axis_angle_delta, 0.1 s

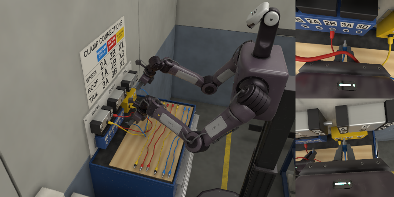R 670 -133 214, 50 -2 -86, -2 -100 0, 12. L 663 52 87, 57 0 -82, -1 -100 0, 13. Base. Camera 233 1131 1085, 23 -78 -58, -96 -29 0

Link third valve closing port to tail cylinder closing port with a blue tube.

right position: 1.0 -0.1 -0.7; rotation: 0.21 0.20 0.96 0.4; gripper: 0.0
left position: 1.9 0.0 -0.4; rotation: -0.39 -0.24 -0.89 0.5; gripper: 0.0
base: 0.0 0.0 0.0
